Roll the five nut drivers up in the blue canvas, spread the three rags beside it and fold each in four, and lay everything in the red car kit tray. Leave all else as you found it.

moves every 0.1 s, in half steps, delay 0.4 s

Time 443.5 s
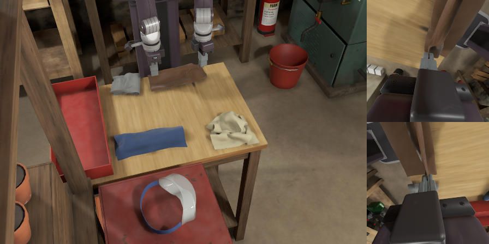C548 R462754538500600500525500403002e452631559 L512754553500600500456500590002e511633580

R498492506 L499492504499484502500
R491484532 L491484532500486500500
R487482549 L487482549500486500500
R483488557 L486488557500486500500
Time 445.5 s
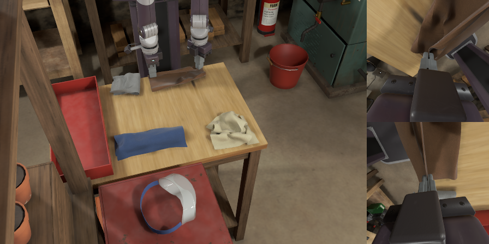C548 R458769553500600500526500403002e456642558 L508768566500600500427500568002e508642579

hold
R501480496 L502482494501504498500
R505462491500502500500 L503464490501508498500
R506458490 L504460485500510500500
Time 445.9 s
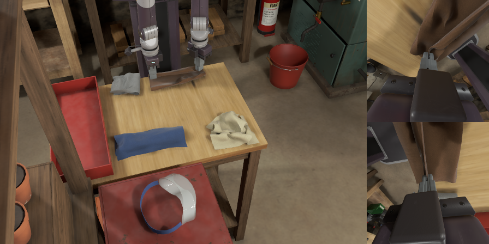C548 R458770553500600500526500403002e456643558 L508770567500600500428500569002e508644578

R506462490 L504464485500510500500
R506464487 L503466484500512500500
R508464478498500499500 L505462475500514500500
R509460468 L508458465500516500500
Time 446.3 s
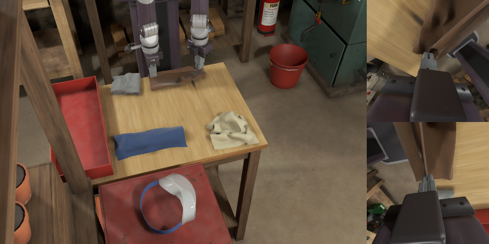C548 R459765551500600500525500403002e456640559 L508765565500600500430500572002e508641579

R511460457 L512458455500520500500
R515464445 L515464442500522500500
R517476436 L516476435501524498500
R517492433 L517492430500526500500
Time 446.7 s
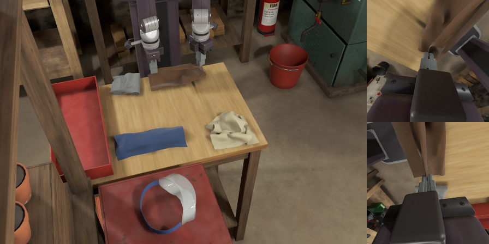C548 R461757548500600500525500403002e454633560 L510757560500600500437500578002e509635581

R517504436 L517506433500524500500
R517510436 L517512436498522499500
R516518440 L515518439497522500500
R514528446 L514528443497520500500
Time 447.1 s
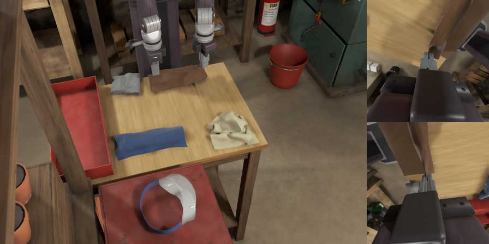C548 R464751535500600500525500403002e452629560 L513751547500600501452499588002e512632580

R513536453 L512536452498516499500
R509544461 L511544459498514499500
R507546470 L509546468
R506546481 L507544480497504500500
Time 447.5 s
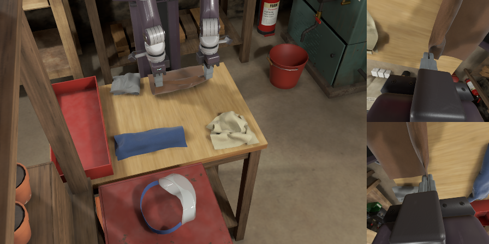C548 R467754521500600500525500403002e452637555 L516755533500600501467499594002e514640574

R503540490 L505538488
R501530496 L501532493
R500520497 L500524494500500500510
L501514496
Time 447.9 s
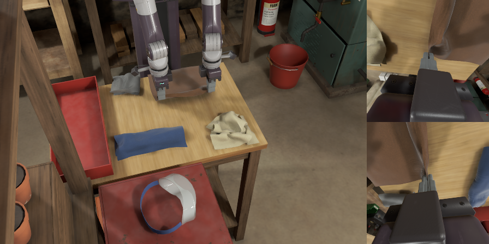C548 R469764513500600500525500403002e452649551 L519764525501600501475499597002e515653570

L501506496498500499515
R500498503 L502500494
L503496490499500502505
L503496487
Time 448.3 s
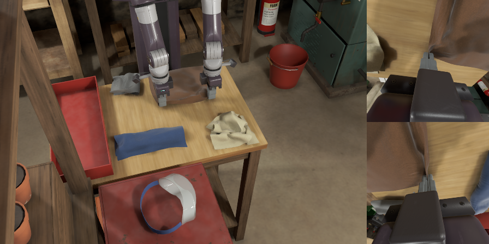C548 R470770512500600500525500403002e453656550 L519771522500600501475499597012e516661568

L504498480500500500500
L506496471
L507496470
L507496470
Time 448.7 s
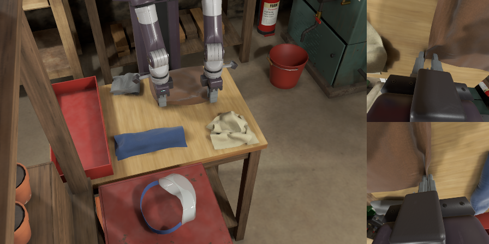C548 R470770512500600500525500403002e453657550 L520771520500600500475500597022e516663568

L508490475500500500509
L506480484
L502470491498500499506
L501468496
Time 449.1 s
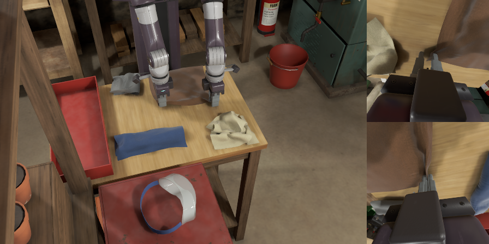C548 R470770512500600500525500403002e453657550 L521771514500600501475499597022e517668567

L498472499
hold
hold
L500498503
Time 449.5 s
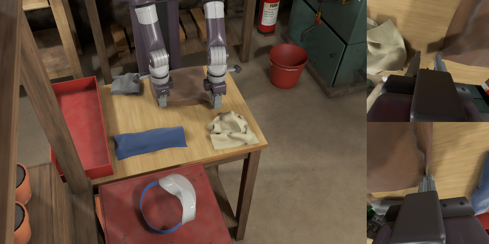C548 R470770512500600500525500403002e453657550 L522767510501600501475500597037e517669566

hold
hold
hold
R500498500
hold
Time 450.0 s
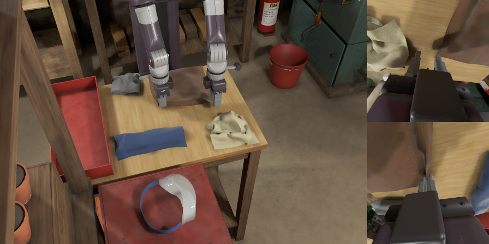C548 R470770512500600500525500403002e453657550 L522764510501600501475500597037e517667566

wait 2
L500500513499500502497
L499502526499500502496
L499502536
L499504538502500501500
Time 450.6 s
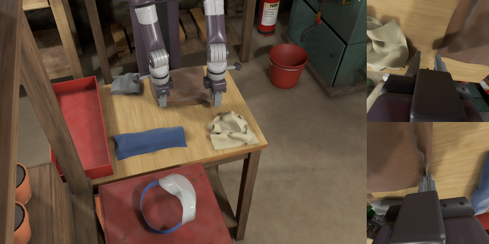C548 R470770511500600500525500403002e453657550 L522764510501600501475500597037e517667566

L499508533
L496510526
L497516519500500500497
L498520512
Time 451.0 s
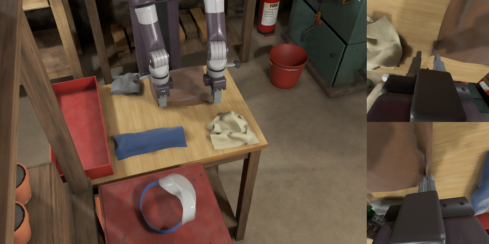C548 R470770511500600500525500403002e453657550 L522765515500600500475500597033e517662567

L498522509
L499518504
L499510504
hold
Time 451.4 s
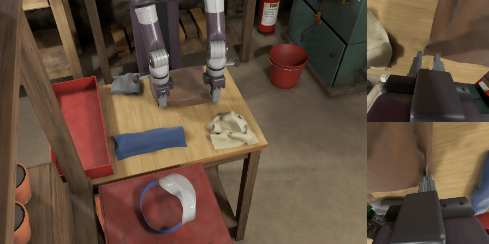C548 R470770511500600500525500403002e453657550 L522768520500600500475500597030e518661568

hold
hold
hold
L500498500
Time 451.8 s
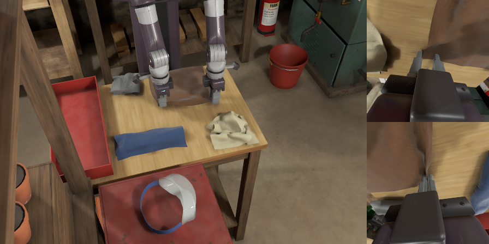C548 R470770511500600500525500403002e453657550 L522772521500600501475499597030e517664568

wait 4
L499502502
L499504502
L499506502
L500506503
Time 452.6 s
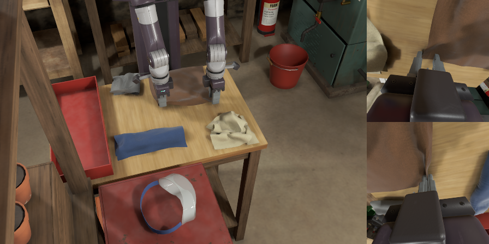C548 R470770511500600500525500403002e453657550 L522772520500600500475499597030e517664568

hold
hold
hold
hold
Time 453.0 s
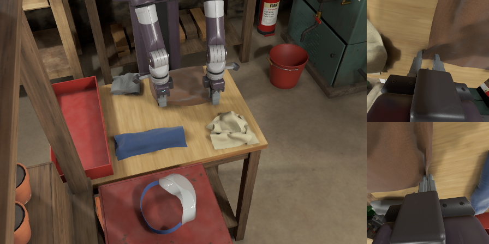C548 R470770511500600500525500403002e453657550 L522772520500600500475500597030e517665568

hold
L500506503500500500497
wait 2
L499506504
hold
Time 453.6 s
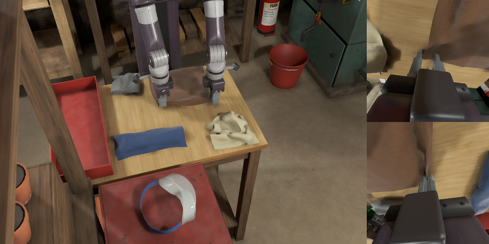C548 R470770511500600500525500403002e453657550 L522772520500600500475500597030e517665568

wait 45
L499506504502500501496
hold
L499506504500500500497
hold
L500506506500500500497
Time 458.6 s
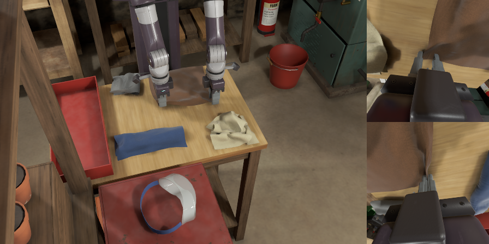C548 R470770511500600500525500403002e453657550 L522772520500600500475500597027e517665568

hold
L500506506502498501496
hold
hold
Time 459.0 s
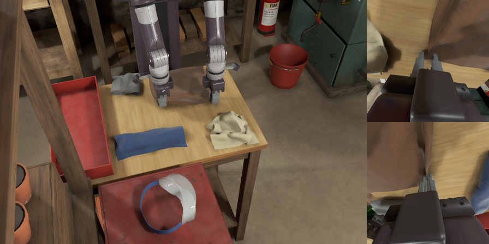C548 R470770511500600500525500403002e453657550 L522772520500600500476500597019e517665568

hold
L500506506500500500496
hold
L499506507
hold
